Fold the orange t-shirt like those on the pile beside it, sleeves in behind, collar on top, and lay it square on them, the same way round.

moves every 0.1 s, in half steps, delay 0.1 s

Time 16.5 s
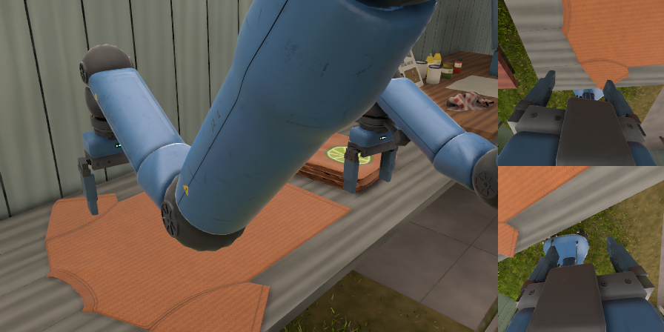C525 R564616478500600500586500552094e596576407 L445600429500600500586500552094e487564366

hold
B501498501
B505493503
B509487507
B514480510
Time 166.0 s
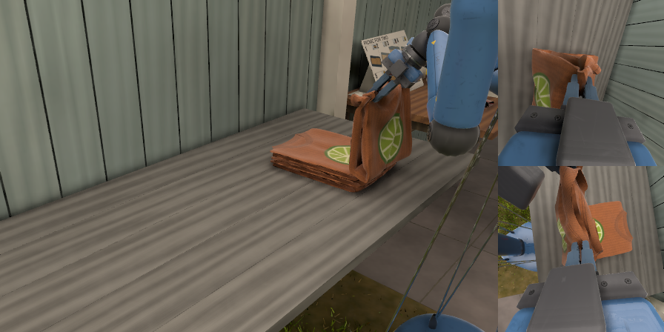C525 R611591589443578473430471565008e684587549 L583591558439578518441441555013e606587480

hold
hold
hold
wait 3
R495508507 L495508505498500498500
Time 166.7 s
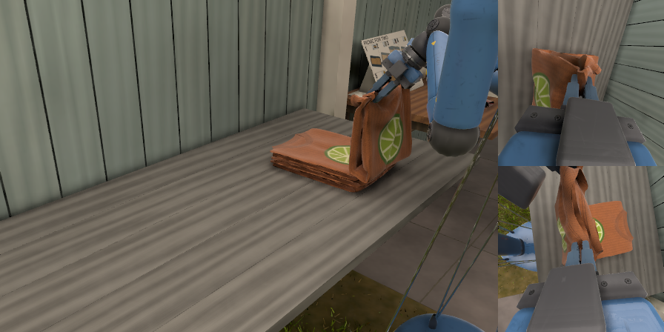C525 R611591589443578473430471565008e684586549 L583592558439578518441441555013e606587480

R492516513500500498500 L490516513
R488518517 L486518516499500496500
R486518516500502498500 L484518516497500496500
R484518514 L484518514497500496500
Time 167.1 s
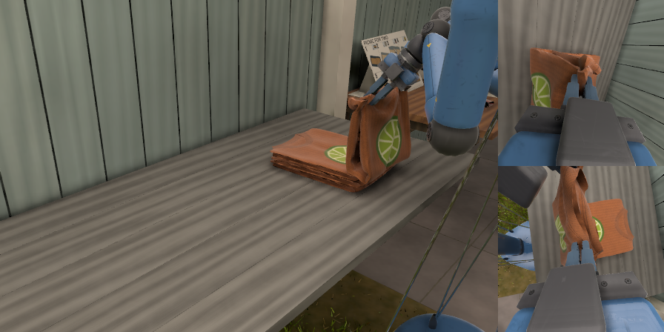C525 R609594592444578473429472565008e683587551 L581595561441579516439443556013e606586482

R484518514498500498500 L484518514497500496500
R482520514 L484518514497500496500
R482520516 L482520514497500496500
R482520516500500498500 L480522516497500496500
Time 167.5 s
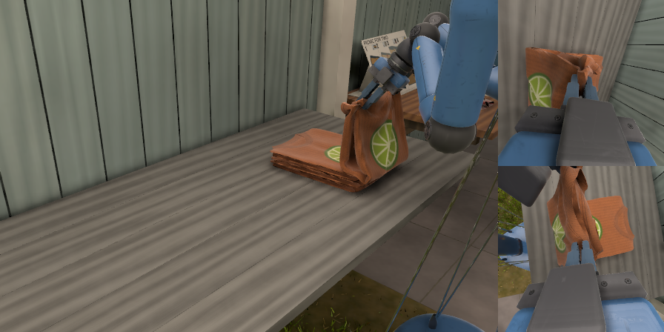C525 R606598595445579473429473565008e681587553 L578599564444581514438447557013e606586484

R482520518498500498500 L480522518497500496500
R482522518 L480522518495500493500
R480524518498500498500 L480522516495500493500
R480524518 L480522518495500495500
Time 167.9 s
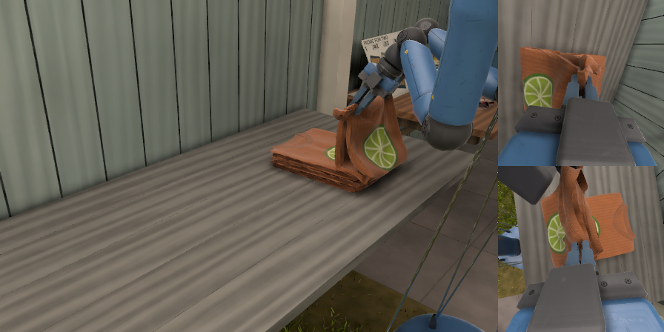C525 R601603599446579472429475566008e678587558 L572605568448584511435452560013e605586488

R480522518 L480522518495500495500
R480522518498500498500 L482522516495500493500
R482522518 L480522518497500494500
R482522518498500498500 L480522518497500496500
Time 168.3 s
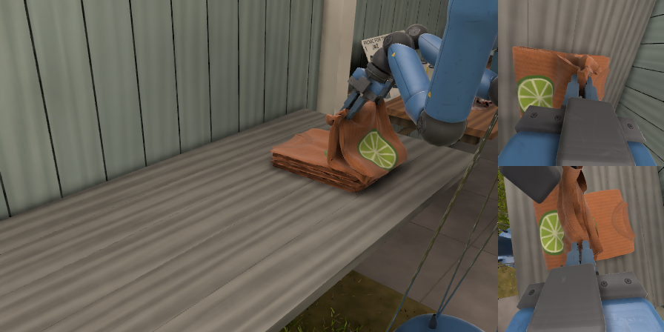C525 R597608602447580471429477566008e676586560 L569609571451587508434457561013e604585492

R480524516 L480522516495498495500
R480522518500500498500 L480522518495500493500
R480522518498500498500 L478522517497500494500
R480522518498500498500 L480522518497500496500
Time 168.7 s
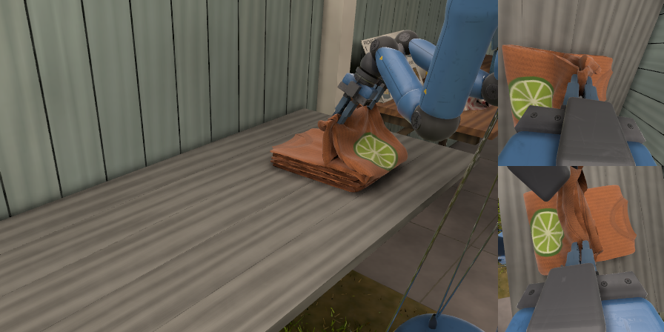C525 R592613606448580470428478566008e672586564 L564614575454589505432462563013e603584497

R480522518498500498500 L480522518495500495500
R480522518 L478520517495500495500
R478522517498500498500 L478522515497500496500
R480524518499500496500 L480522518497500496500
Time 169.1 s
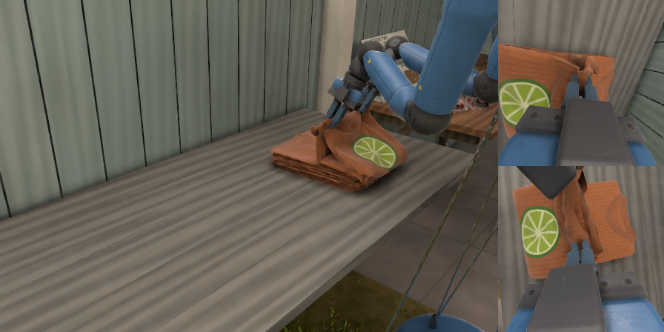C525 R588618610449580468428480566008e669585569 L559619579458591501431467564013e600583502

R480522518 L480522518495500495500
R480522518498500498500 L480522516495500495500
R480522518 L480522516497500496500
R480522518498502498500 L480522516497500496500
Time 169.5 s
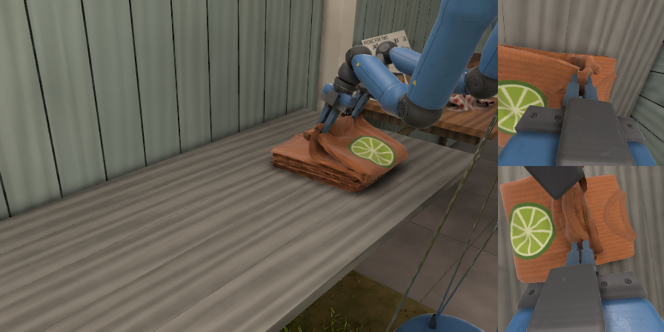C525 R583624614451581467427483567008e664583573 L554625583461592498430471565013e598581508

R482522514 L482520516499500496500
R489512509500500498500 L489512509
hold
R502498500 L500500498
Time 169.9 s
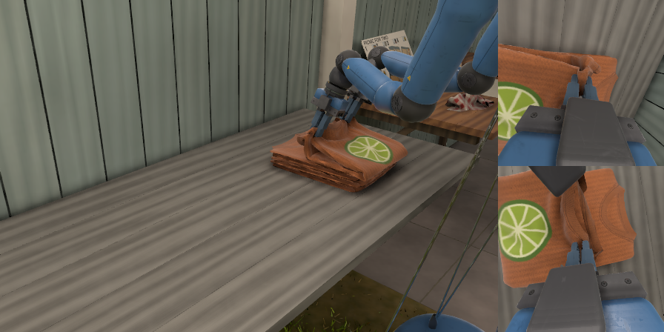C525 R579628617452581466427485567008e660581577 L550629587463593497429474565013e595579512

L502500498498500500500
hold
hold
hold
